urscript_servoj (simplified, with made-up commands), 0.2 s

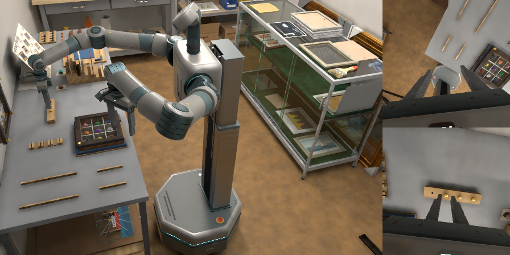R joints 95 29 -108 55 103 -80 24, 782 -309 72, 0 0 -100, 1 -100 0, 28. L joints 129 55 -104 128 118 -91 110, 436 266 283, 0 0 -100, 64 -77 0, 90. Torso joints 722. Base. Camera 503 1409 1190, -24 -74 -63, -96 29 2
right: servoj([1.6667, 0.5009, -1.8928, 0.9591, 1.7984, -1.3881, 0.4127])
right: rq_move(199)
left: servoj([2.2454, 0.9567, -1.8204, 2.2260, 2.0515, -1.5908, 1.9214])
left: rq_move(76)
set_torso([0.722])
set_base([0.000, 0.000, 0.0000])

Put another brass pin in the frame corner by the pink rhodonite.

right: servoj([1.6288, 0.4970, -1.8892, 0.9520, 1.7819, -1.3577, 0.4130])
set_base([0.000, 0.000, -0.0004])
